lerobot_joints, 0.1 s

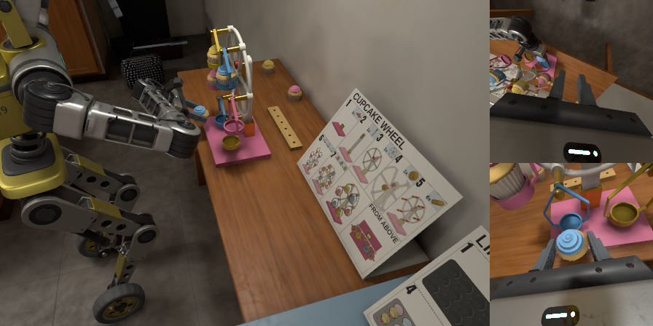R joints 64 23 -93 118 9 -104 101, 458 -69 94, 80 -17 -58, -21 -98 0, 58. L joints 140 67 -98 122 -53 91 -128, 318 202 372, 18 -29 -94, 18 95 -26, 24. Torso joints 339. Base. Camera 117 -960 768, 36 62 -70, 86 -50 0
{"right_j1.pos": 63.8, "right_j2.pos": 23.3, "right_j3.pos": -93.4, "right_j4.pos": 117.9, "right_j5.pos": 8.9, "right_j6.pos": -103.9, "right_j7.pos": 100.8, "right_grip.pos": 52, "left_j1.pos": 140.1, "left_j2.pos": 66.8, "left_j3.pos": -98.1, "left_j4.pos": 122.2, "left_j5.pos": -52.8, "left_j6.pos": 90.6, "left_j7.pos": -128.0, "left_grip.pos": 22, "t1.pos": 338.6, "forward.pos": 0.0, "left.pos": 0.0, "turn_left.pos": 0.0}

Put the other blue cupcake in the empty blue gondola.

{"right_j1.pos": 63.8, "right_j2.pos": 22.8, "right_j3.pos": -93.1, "right_j4.pos": 116.2, "right_j5.pos": 8.8, "right_j6.pos": -102.7, "right_j7.pos": 100.3, "right_grip.pos": 49, "left_j1.pos": 140.1, "left_j2.pos": 66.8, "left_j3.pos": -98.1, "left_j4.pos": 122.2, "left_j5.pos": -52.8, "left_j6.pos": 90.5, "left_j7.pos": -128.0, "left_grip.pos": 22, "t1.pos": 338.7, "forward.pos": 0.1, "left.pos": -0.1, "turn_left.pos": 0.0}
